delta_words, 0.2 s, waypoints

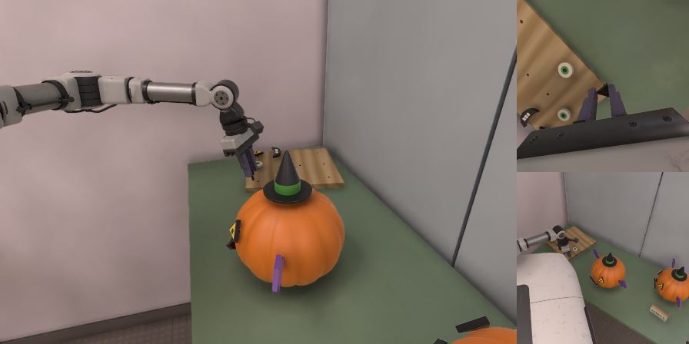R -44 397 791, 24 97 -2, -50 10 -86, 21. Base. Camera 476, -3 46 89, 100 6 0

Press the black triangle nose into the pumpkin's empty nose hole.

R left 12 up 2 near 35 tipnear 1 cw 1 tipright 9 close 21 B500500500
